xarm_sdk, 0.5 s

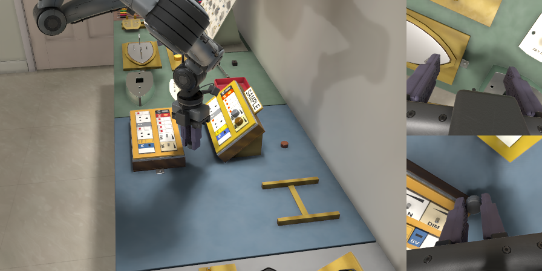R 292 -276 72, 1 0 -100, 66 -75 0, 22. L 292 356 151, 10 14 -99, 14 -98 -12, 94. Base. Camera 80 -1340 789, 19 82 -54, 97 -23 0
right.set_servo_cartesian([292.2, -276.0, 72.0, 179.8, -0.3, 41.5])
right.set_gripper_position(200)
left.set_servo_cartesian([292.2, 356.5, 151.2, -172.8, -6.6, 7.0])
left.set_gripper_position(846)
base.move(0.0, 0.0, 0.0)

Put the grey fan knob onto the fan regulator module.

right.set_servo_cartesian([238.9, -202.7, 80.0, 180.0, -0.2, 41.5])
right.set_gripper_position(89)
left.set_servo_cartesian([292.5, 356.6, 151.4, -172.8, -6.6, 7.0])
